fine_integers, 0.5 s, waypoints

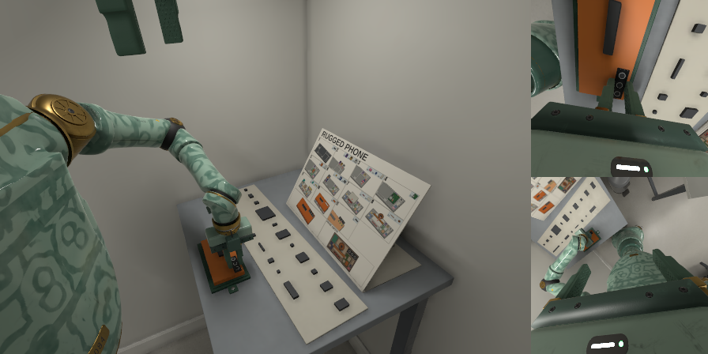R 343 54 598, 0 0 -100, 0 -100 0, 110. L 320 291 38, 0 0 -100, 93 38 0, 19. Base. Camera 448 -245 603, -4 87 -50, 100 -1 -8
34271,5405,59802,31403,20,-26,11000,32041,29097,3777,17552,26042,-43,1862,0,0,0

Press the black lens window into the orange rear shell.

34415,5418,59768,31404,19,-45,11000,32057,29022,3730,17556,26052,-44,3853,11,-11,-8
